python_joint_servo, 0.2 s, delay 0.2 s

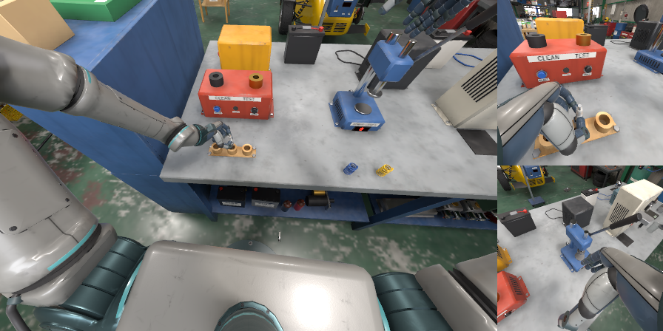R joints 149 40 59 71 73 115 -126, 577 -244 1296, 15 48 -87, 50 -79 -35, 93, tips 15 -10 122, 21 103 119, 4 105 123, -13 105 119, -28 101 98. L joints 154 17 1 130 129 -25 -104, 495 113 940, 1 -62 -79, -99 -10 7, 0, tips 17 -36 104, 19 -58 104, 7 -32 70, -8 -28 64, -17 -31 57. Torso joints 790. Camera 117 8 1429, 50 6 -86, 11 -99 0
right.servo_j([2.600, 0.699, 1.037, 1.242, 1.273, 2.013, -2.207])
right.gripper.move(0.093)
right.move_thumb(0.015, -0.010, 0.122)
right.move_index(0.021, 0.103, 0.119)
right.move_middle(0.004, 0.105, 0.123)
right.move_ring(-0.013, 0.105, 0.119)
right.move_little(-0.028, 0.101, 0.098)
left.servo_j([2.680, 0.295, 0.013, 2.261, 2.247, -0.433, -1.822])
left.gripper.move(0.000)
left.move_thumb(0.017, -0.036, 0.104)
left.move_index(0.019, -0.058, 0.104)
left.move_middle(0.007, -0.032, 0.070)
left.move_ring(-0.008, -0.028, 0.064)
left.move_little(-0.017, -0.031, 0.057)
torso.move(0.790)

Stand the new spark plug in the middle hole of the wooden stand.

left.servo_j([2.669, 0.291, 0.010, 2.259, 2.259, -0.447, -1.827])
left.move_thumb(0.017, -0.040, 0.100)
left.move_index(0.020, -0.050, 0.099)
left.move_ring(-0.008, -0.029, 0.063)
left.move_little(-0.016, -0.031, 0.058)
